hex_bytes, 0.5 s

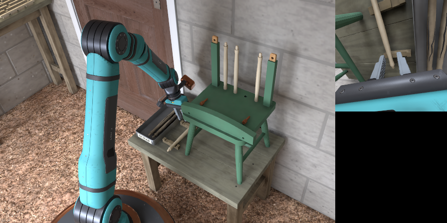R -51 1156 1195, 23 95 -20, -73 31 61, 29. Camera 1242, -7 68 73, 99 11 0

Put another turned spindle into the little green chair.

7FC7F47FF8027FF80BBCB
